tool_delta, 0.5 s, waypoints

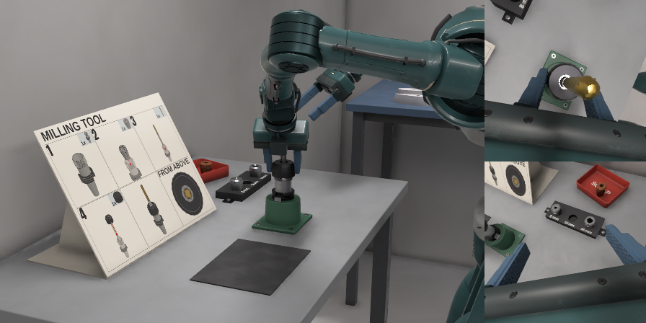R 158 399 1859, -74 65 -18, -24 0 97, 110. L 89 468 1596, 9 87 49, 98 0 -18, 49. Base. Camera 599, 0 28 96, 100 0 0

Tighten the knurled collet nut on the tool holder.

R500500500 L499500503454498581489 B500500500
